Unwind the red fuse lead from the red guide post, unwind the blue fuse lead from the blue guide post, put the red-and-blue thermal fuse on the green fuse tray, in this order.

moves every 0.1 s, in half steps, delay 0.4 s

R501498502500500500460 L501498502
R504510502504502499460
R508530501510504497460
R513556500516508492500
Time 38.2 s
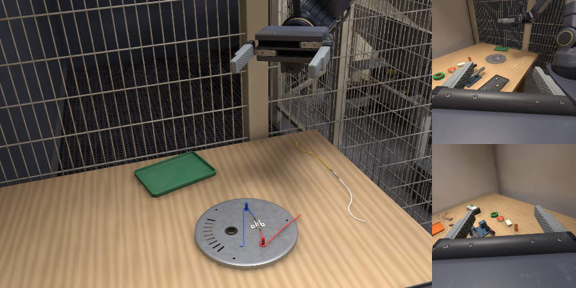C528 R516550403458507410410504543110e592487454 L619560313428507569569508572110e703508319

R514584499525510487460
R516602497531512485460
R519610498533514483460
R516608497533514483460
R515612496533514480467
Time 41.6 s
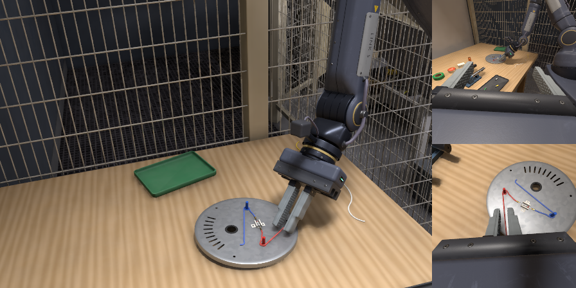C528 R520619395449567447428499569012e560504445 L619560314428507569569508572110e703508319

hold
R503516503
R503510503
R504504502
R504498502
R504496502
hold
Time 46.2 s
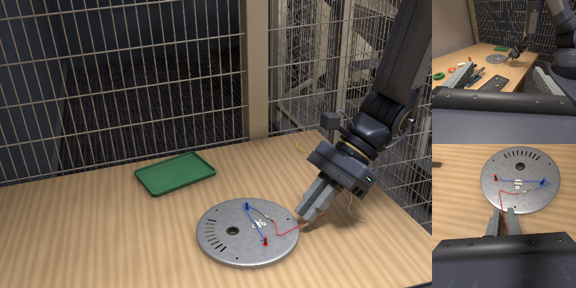C528 R530618400436570468455500590013e576501403 L618560313428507569569508572110e703508319

hold
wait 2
R501490502500504500500e518496488
R501482502500510500500e543494467
R501476502500520500500e582508414
R500476503500530500500e612528381
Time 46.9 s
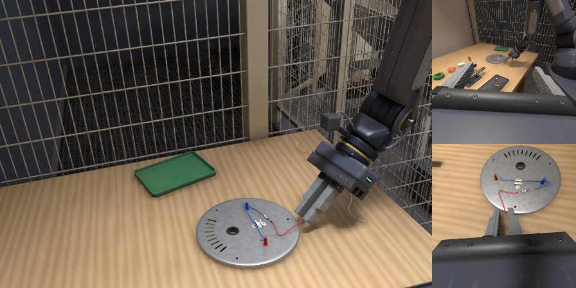C528 R530618400436570468455500590013e576501403 L619560313428507569569508572110e703508319

R490478503500534503500e613544386
R479486507500538503500e595550408
R474492509501538502500e572548430
R472496507501538502500e554542450
R474498506500538500500e538536464
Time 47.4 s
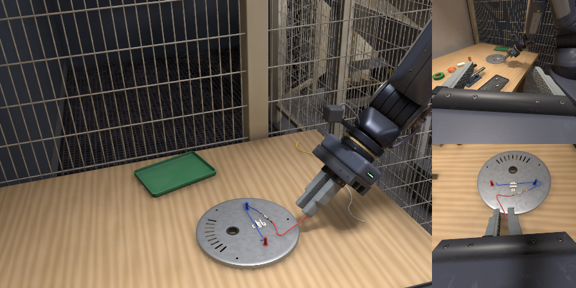C528 R530613400432570479471500596013e592502389 L619560313428507569569508572110e703508319

R475498508498538501500e527528473
R476498509501538502500e513522481
R475500508500538500500e504518486
R474498506500538500500
R474498509501538502500
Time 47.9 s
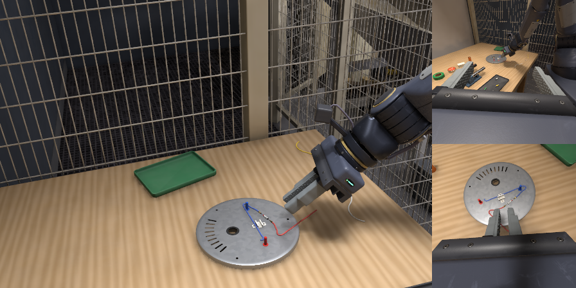C528 R523611402428569504505500600013e610513372 L619560313428507569569508572110e703508319

R475500508500538500500
R475502508500538500500
R475500508500536500500
R478500508500536500500
R479500507500534500500e457502507
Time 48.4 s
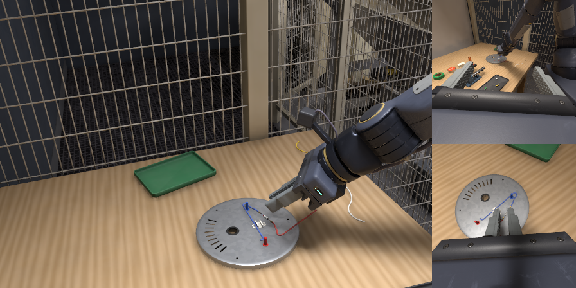C528 R516611403433569529539500592013e610517369 L619560313428507569569508572110e703508319

R482500507500528500500e458500512
R487500506500520500500e465500511
R491500505500514500500e477500506
Re487500503
hold
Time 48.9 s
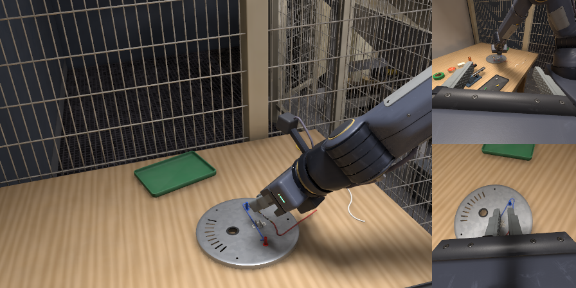C528 R510612405446569548566500575013e600519369 L619560313428507569569508572110e703508319

hold
hold
R495508507498502501500
R493520511498504501500e479514499
R495526509500504500500e476516499
R498526507e480514498
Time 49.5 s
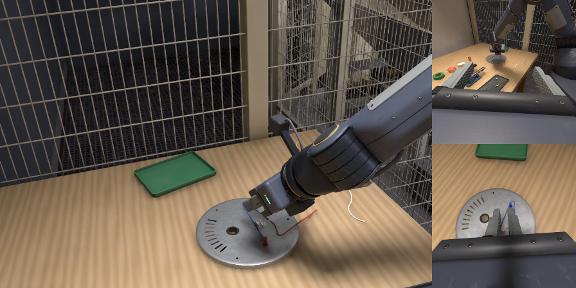C528 R508612405450569553572499569013e595518371 L619560313428507569569508572110e703508319

R500520503e485512497
R501516502e489508499
Re493504501
hold
R501500502
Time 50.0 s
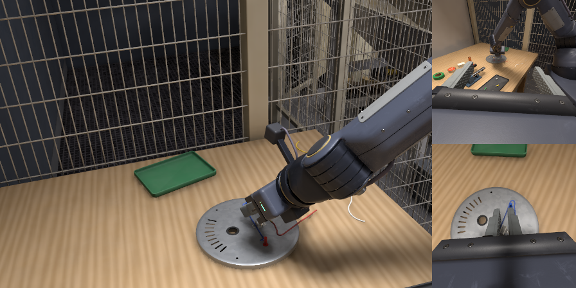C528 R507617407451569554574500567013e591521371 L619560313428507569569508572110e703508319

R501500502500500500487
hold
hold
hold
hold
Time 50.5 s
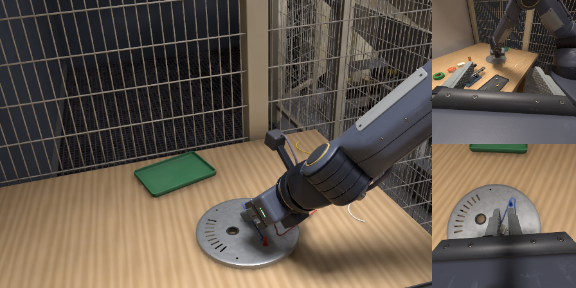C528 R507619407451569554574500567013e590522371 L619560313428507569569508572110e703508319

hold
hold
R500500503
hold
hold
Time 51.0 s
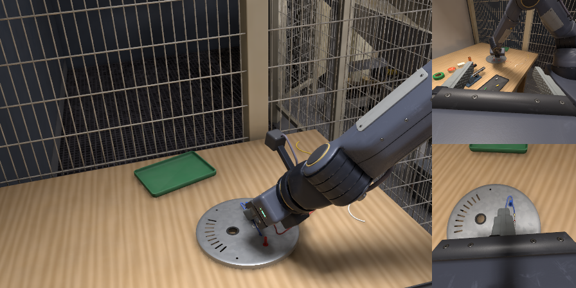C528 R507619407451569554574500567000e590522371 L619560313428507569569508572110e703508319

hold
R500482503e497484513
R498466504e495464528
R490458500e487460537
R477458498e478466539
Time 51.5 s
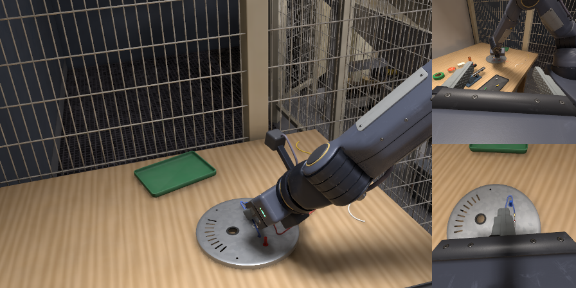C528 R507619407451569554574500567000e590522371 L619560313428507569569508572110e703508319

R460474492e461482537
R450496490e446502532
R455520490e446520516
R470534491500500500513e460530499
R483536496
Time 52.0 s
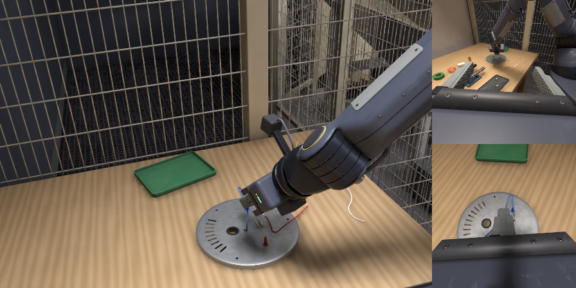C528 R505611406451569554574500567000e587514378 L619560313428507569569508572110e703508319

R494528499
R500514500498500501500
hold
hold
hold
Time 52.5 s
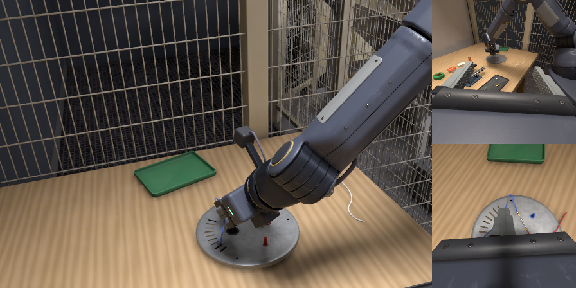C528 R495616404452569554574499567000e576518381 L619560313428507569569508572110e703508319

hold
hold
R501488502500496500503
R501478502500490500500
R505472503500478500500
R512476505500468500500
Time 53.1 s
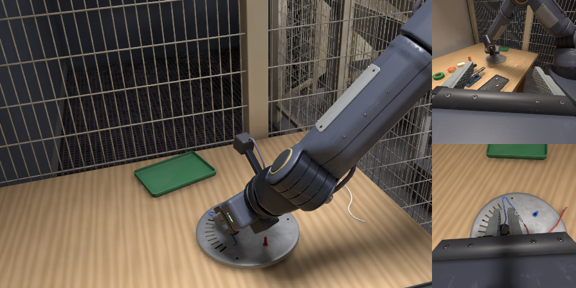C528 R495618403451569554574500567013e576520380 L619560313428507569569508572110e703508319

R520484509501462502500
R527494511501462502500
R530500511500464500500
R526502510500470500500
R519502508500478500500
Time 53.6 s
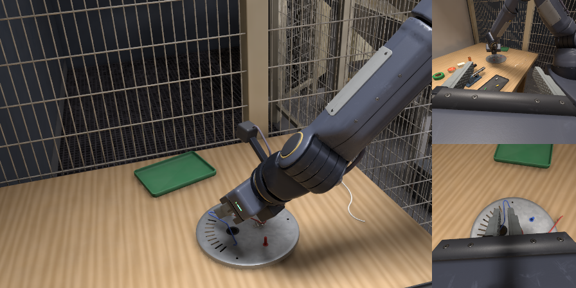C528 R496613404444569546564500577013e580514382 L619560313428507569569508572110e703508319

R512500505500486500500
hold
hold
hold
hold
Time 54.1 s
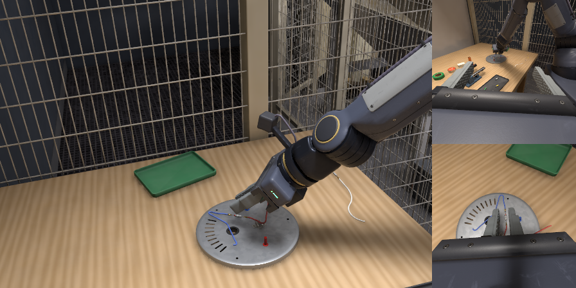C528 R502613406433568529539500592016e594518372 L619560313428507569569508572110e703508319

hold
R495506504500502500500
R489514506500504500500
R489518506
R495518504
R498516501
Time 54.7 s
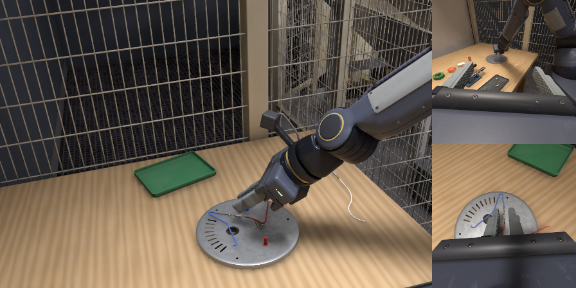C528 R502613407432568527537500593016e595520370 L619560313428507569569508572110e703508319

R498512501
R500506503
R501502502
hold
R501498502500500500484
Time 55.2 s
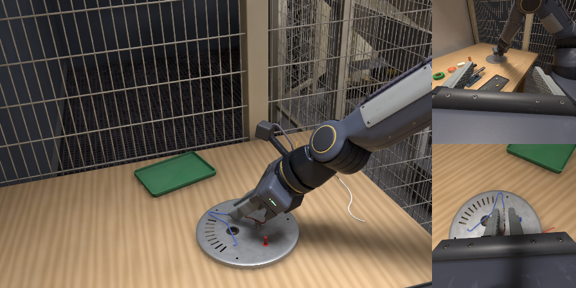C528 R501618407433568528538500592016e593524368 L619560313428507569569508572110e703508319

hold
hold
hold
hold
hold
hold
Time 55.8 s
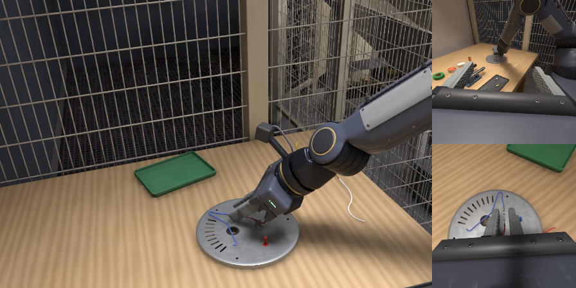C528 R500618407433568528538500592013e593526367 L619560313428507569569508572110e703508319

hold
hold
R501482502
R500460503
R498432504498498501500
R493418514498496501500
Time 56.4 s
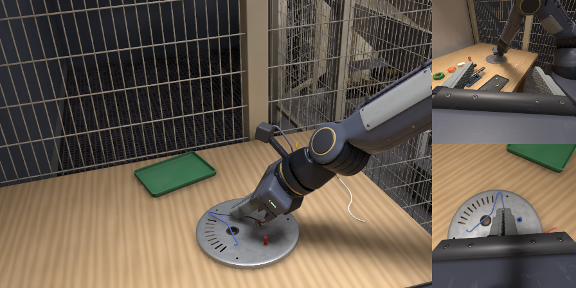C528 R500618407433568528538500592003e593526367 L619560313428507569569508572110e703508319

R472428539500494500500
R450456565500492500500
R434480580500490500500
R433494582500490500500
R434500583500490500500
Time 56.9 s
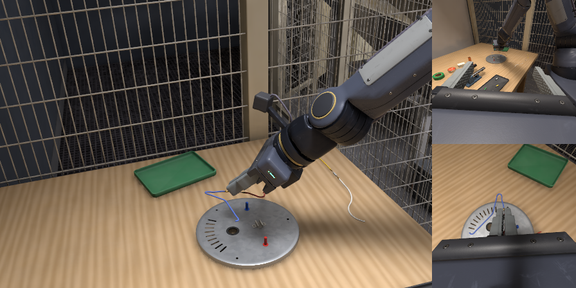C528 R499604409432568526536500593003e593510379 L619560313428507569569508572110e703508319

R435500582501490502500
R435500585500490503500
R435504582498492501500
R440518578500494500500
R448534566500496500500
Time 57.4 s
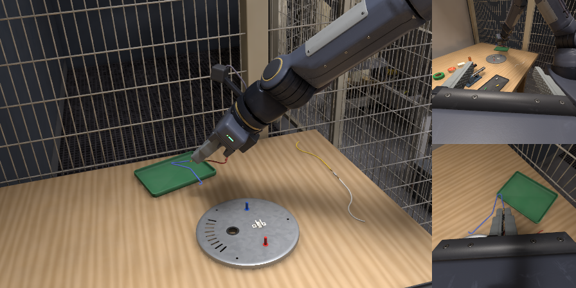C528 R482600429430568521528500596003e578510387 L619560313428507569569508572110e703508319

R468550540
R485562520
R498558504
R503548500
R503536500e489542483
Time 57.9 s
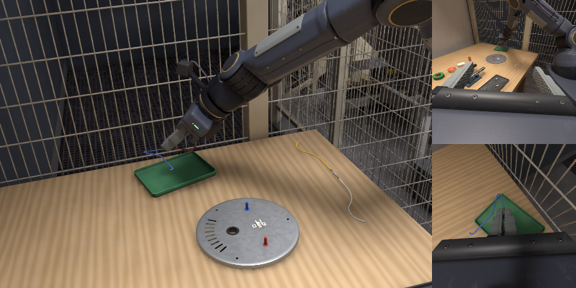C528 R466606449429568517522500597003e559521396 L619560313428507569569508572110e703508319

R503524500
R503510500
hold
hold
hold
